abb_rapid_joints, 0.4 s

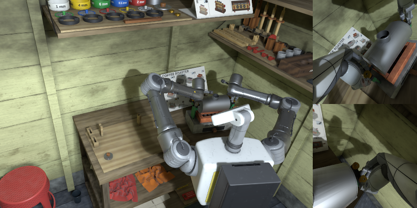R joints 80 61 -69 103 59 -100 104, 719 -314 230, 0 0 -100, 66 -75 0, 20, tips 15 30 134, 26 65 136, 7 68 135, -11 46 60. L joints 111 41 -101 105 69 -53 83, 685 -33 230, 0 -1 -100, -96 29 0, 20, tips 15 -31 134, 26 -68 135, 7 -66 135, -11 -46 60. Torso joints 654. Base. Camera -679 480 1202, 81 -14 -58, -12 -99 7
T_ROB_R: MoveAbsJ [80.1,61.4,-69.3,103.3,59.2,-100.5,103.6], vmax, fine, tool0;
T_ROB_R: g_MoveTo 20.2;
T_ROB_R: Set_thumb [15.1,29.8,134.3];
T_ROB_R: Set_index [26.4,65.0,135.5];
T_ROB_R: Set_middle [6.8,67.5,135.5];
T_ROB_R: Set_ring [-11.1,45.8,60.1];
T_ROB_L: MoveAbsJ [110.5,40.8,-101.4,105.3,69.5,-53.2,82.9], vmax, fine, tool0;
T_ROB_L: g_MoveTo 20.4;
T_ROB_L: Set_thumb [15.3,-30.6,134.1];
T_ROB_L: Set_index [25.9,-68.2,135.3];
T_ROB_L: Set_middle [6.6,-66.1,134.8];
T_ROB_L: Set_ring [-11.1,-45.7,60.2];
Set_torso [654.5];
Set_base [0.0,0.0,0.0];

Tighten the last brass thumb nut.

T_ROB_R: MoveAbsJ [74.7,71.4,-65.0,107.7,64.0,-71.1,61.3], vmax, fine, tool0;
T_ROB_R: g_MoveTo 26.0;
T_ROB_R: Set_thumb [14.0,26.1,134.2];
T_ROB_R: Set_index [26.6,69.6,135.6];
T_ROB_R: Set_middle [6.8,72.2,135.4];
T_ROB_R: Set_ring [-11.1,45.3,60.0];
T_ROB_L: MoveAbsJ [115.5,29.0,-102.7,96.8,81.5,-78.7,119.6], vmax, fine, tool0;
T_ROB_L: g_MoveTo 25.5;
T_ROB_L: Set_thumb [15.3,-27.1,133.4];
T_ROB_L: Set_index [26.0,-72.2,134.6];
T_ROB_L: Set_middle [6.6,-69.5,134.3];
T_ROB_L: Set_ring [-11.1,-45.3,60.1];
Set_torso [653.5];
Set_base [0.0,-0.1,0.0];
